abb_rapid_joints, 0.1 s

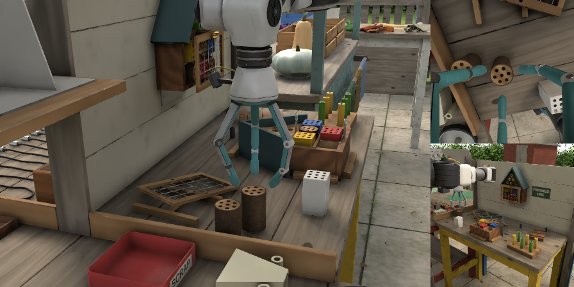R joints 85 17 -90 69 -94 87 33, 593 15 955, 0 0 -100, -95 -32 1, 61, tips 0 -37 199, 32 19 199, -32 19 200. Torso joints 420. Base. Camera 738 820 1310, -9 -94 -34, -99 10 -2
MoveAbsJ [85.2,16.8,-90.3,68.7,-94.3,86.6,33.2], vmax, fine, tool0;
g_MoveTo 60.8;
Set_thumb [0.0,-36.6,199.5];
Set_index [32.0,18.7,199.4];
Set_middle [-31.7,18.5,199.6];
Set_torso [419.5];
Set_base [0.0,0.0,0.0];

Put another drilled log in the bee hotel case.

MoveAbsJ [83.9,16.7,-90.8,68.2,-95.2,84.9,32.5], vmax, fine, tool0;
g_MoveTo 61.3;
Set_thumb [0.0,-37.6,199.5];
Set_index [32.6,19.0,199.4];
Set_middle [-32.2,19.0,199.6];
Set_base [-0.1,0.2,0.0];
